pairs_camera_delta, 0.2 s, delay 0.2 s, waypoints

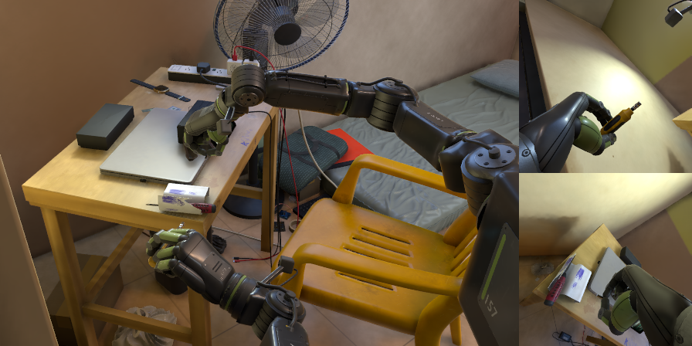R -118 -40 1160, 4 70 71, -96 -17 22, 0, tips 17 37 106, 19 51 108, 6 45 66, -10 41 60, -22 41 54. L -163 130 838, -84 8 54, 33 86 39, 16, tips 15 -26 124, 24 -57 125, 8 -55 125, -10 -43 56, -22 -41 51. Camera 721, 2 -83 -56

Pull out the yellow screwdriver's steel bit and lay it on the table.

R: position x=-1 y=+16 z=+83 rotation rx=+1.2 ry=-1.3 rz=-0.8 grip=+1 thumb thumb_x=+0 thumb_y=+3 thumb_z=-1 index index_x=+0 index_y=-3 index_z=-1 middle middle_x=+0 middle_y=+0 middle_z=+0 ring ring_x=+0 ring_y=-1 ring_z=+0 little little_x=+1 little_y=-1 little_z=+1 | L: position x=+0 y=+0 z=+1 rotation rx=+0.0 ry=+0.0 rz=-0.2 grip=-14 thumb thumb_x=+4 thumb_y=-34 thumb_z=-13 index index_x=-3 index_y=+14 index_z=-6 middle middle_x=-3 middle_y=+15 middle_z=-8 ring ring_x=+0 ring_y=+1 ring_z=+0 little little_x=+0 little_y=+0 little_z=+0
